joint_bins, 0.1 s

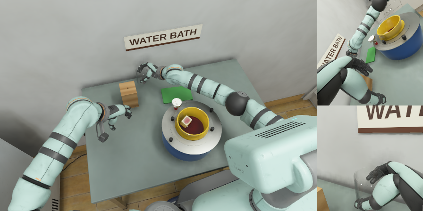R joints 84 9 -56 35 60 -26 73, 738 103 80, 18 71 -68, 98 -12 13, 46, tips 13 6 104, 18 64 105, 4 65 105. L joints 75 95 -54 116 138 -68 -7, 454 258 201, 0 0 -100, -45 89 0, 56, tips 12 -5 105, 18 -73 105, 3 -73 105. Torso joints 200. Base. Camera 93 252 870, 49 -19 -85, -34 -94 1

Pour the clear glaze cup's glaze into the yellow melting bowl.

128 123 129 117 137 134 113 99 128 128 128 128 128 128 128 128 128 128 128 128 128 128 128 128 176 128 128 128 128 128 128 128 128 128 128 128 128 128
